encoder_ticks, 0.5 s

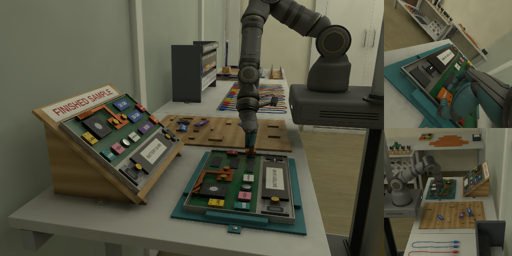R joints 6 54 46 122 17 2 -87, 290 313 792, -4 2 -100, -3 100 2, 11, tips 14 22 92, 15 54 92, 5 38 53. Torso joints 557. Base. Camera 254 1166 1124, 22 -93 -30, -97 -23 -1
2116,2658,2574,3434,2247,2073,1061,11,14,22,92,15,54,92,5,38,53,557,0,0,2048

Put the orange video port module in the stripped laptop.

2110,2687,2564,3423,2236,2060,1054,0,15,32,87,17,44,87,5,37,54,557,0,0,2048
